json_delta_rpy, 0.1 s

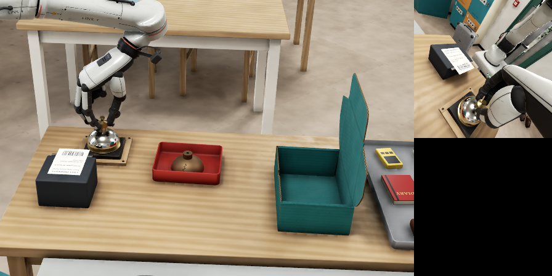R 514 183 95, -1 0 -100, -91 -42 1, 15, tips 20 48 176, 34 84 178, 8 84 178, -15 61 80, -31 59 72. Base. Camera 864 -1222 887, -5 86 -51, 100 7 3

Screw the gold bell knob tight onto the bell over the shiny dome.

{"arm": {"position": {"x": 0.6, "y": 0.9, "z": 0.1}, "rotation": {"roll": 0.0, "pitch": 0.0, "yaw": -2.8}, "grip": 0.00}}
